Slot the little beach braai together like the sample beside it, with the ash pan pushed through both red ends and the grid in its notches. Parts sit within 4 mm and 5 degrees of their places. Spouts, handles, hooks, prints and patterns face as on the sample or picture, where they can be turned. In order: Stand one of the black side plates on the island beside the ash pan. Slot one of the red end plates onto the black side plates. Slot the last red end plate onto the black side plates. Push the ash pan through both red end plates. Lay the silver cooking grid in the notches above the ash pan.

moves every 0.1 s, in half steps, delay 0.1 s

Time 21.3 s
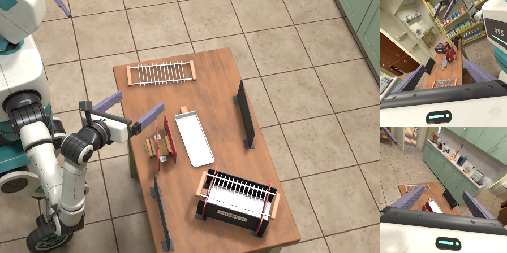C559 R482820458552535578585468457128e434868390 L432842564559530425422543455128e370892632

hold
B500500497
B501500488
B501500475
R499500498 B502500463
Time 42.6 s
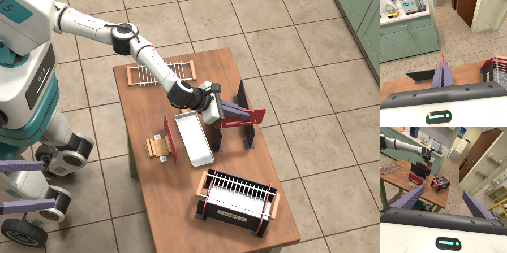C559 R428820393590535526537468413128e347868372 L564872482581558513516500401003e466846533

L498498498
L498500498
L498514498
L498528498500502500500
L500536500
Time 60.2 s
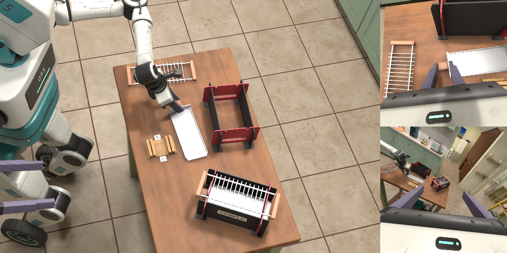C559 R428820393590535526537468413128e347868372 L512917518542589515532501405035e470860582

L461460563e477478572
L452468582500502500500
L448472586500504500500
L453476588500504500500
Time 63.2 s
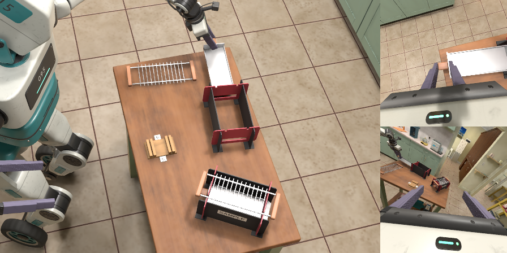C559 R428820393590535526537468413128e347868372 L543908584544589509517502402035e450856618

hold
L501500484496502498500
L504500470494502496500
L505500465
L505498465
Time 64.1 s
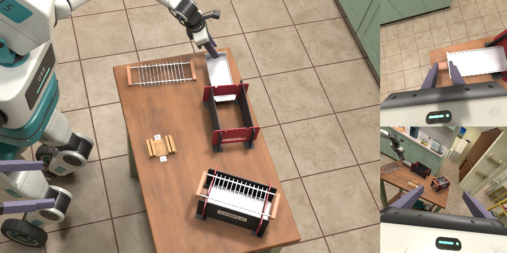C559 R428820393590535526537468413128e347868372 L545909571545589507516499401035e456857611

L509498439
L509498437
L509498439
L509498439
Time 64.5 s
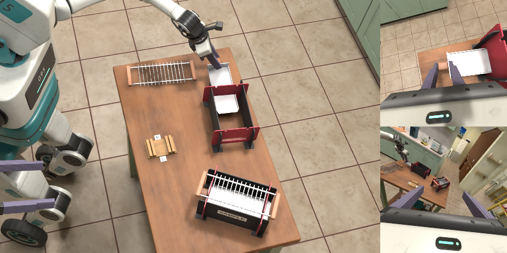C559 R428820393590535526537468413128e347868372 L547909557545589507517499401035e462857602

L509498439
L509498439
L510498447e519490460
L507500455
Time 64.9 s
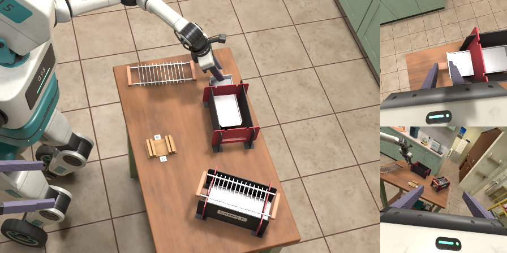C559 R428820393590535526537468413128e347868372 L549909544545589507517500401035e467856592

L505498463
L504500472
L504500476
L502500480
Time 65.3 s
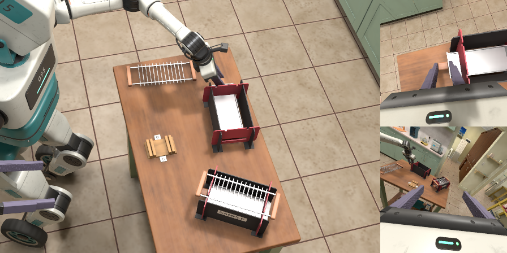C559 R428820393590535526537468413128e347868372 L550909537545589507517499401035e469856586

L501500488
hold
L500498498
hold
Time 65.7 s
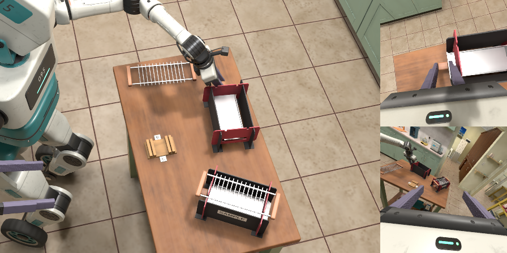C559 R428820393590535526537468413128e347868372 L551909535545589507516499401035e469856585

L500498498500500500510
L500498500500500500506
hold
hold
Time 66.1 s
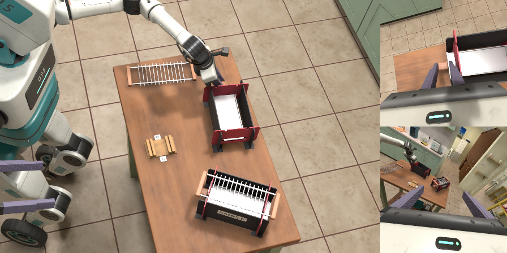C559 R428820393590535526537468413128e347868372 L551909535545589508517500401045e469856585

L500498498
L500484500
L500468502
L498462504
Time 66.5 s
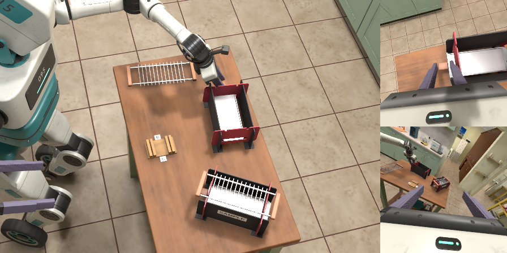C559 R428820393590535526537468413128e347868372 L551906535545589507516499401041e469855585

L497468512
L495482535
L492498555
L491514561
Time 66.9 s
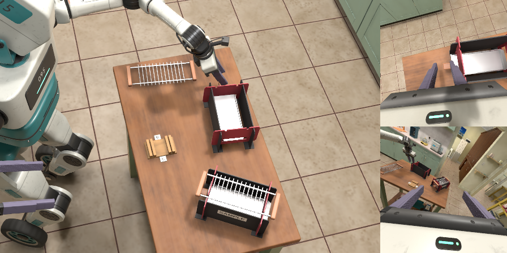C559 R428820393590535526537468413128e347868372 L550901542545589507516499401041e467853590

L492524551
L496532526
L498536502
L503524484
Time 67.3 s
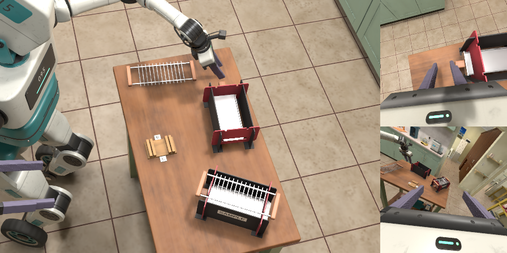C559 R428820393590535526537468413128e347868372 L549907548545589507516499401041e465856596

L504508474
L504502474
L504500476
L503498484
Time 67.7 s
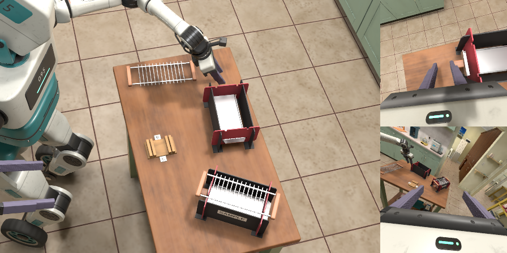C559 R428820393590535526537468413128e347868372 L549909543545589507516499401041e467856592

hold
L500500500
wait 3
L500502502
hold
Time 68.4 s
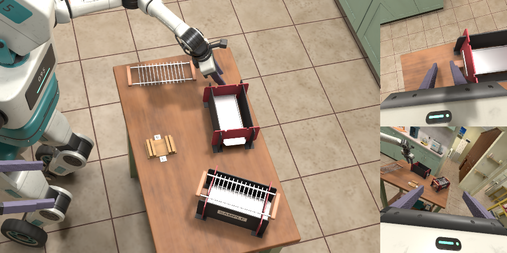C559 R428820393590535526537468413128e347868372 L550909542545589507516499401041e467856591

hold
hold
L493476511
L484452521500502500493
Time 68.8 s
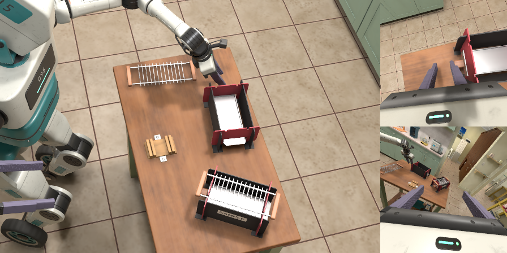C559 R428820393590535526537468413128e347868372 L549907543545589507516499401041e467855592

L478446526500508498500
L478458526498514496500
L482480521496524494500
L487496515493532492500
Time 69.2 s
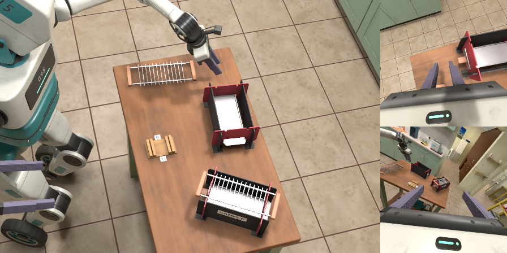C559 R428820393590535526537468413128e347868372 L545898548548588502508498400034e463853599

L487506513493534492500
L485508511493534492500
L485506511493536492500
L485506511493536492500
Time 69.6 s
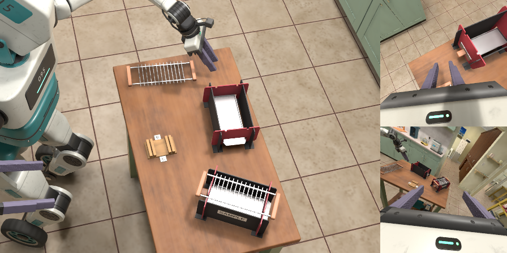C559 R428820393590535526537468413128e347868372 L541899551552584483478493403034e453856614

L485506511493534490500
L483506513493534490500
L483506513493536492500
L483504511493536492500
